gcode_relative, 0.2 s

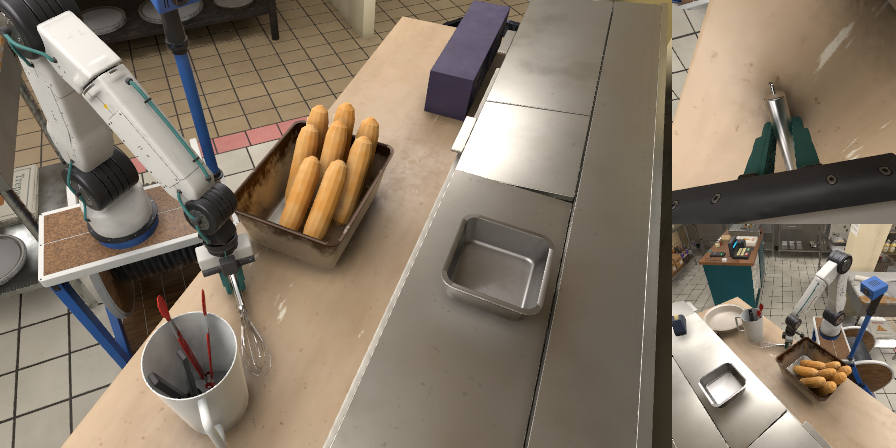R 621 201 16, 17 0 -98, -1 100 0, 19. Camera 1248 208 912, -61 23 -76, 36 93 -1

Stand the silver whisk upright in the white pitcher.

G91 G1 X-0.8 Y0.2 Z8.5 A0.0 B0.0 C0.0 S0.0
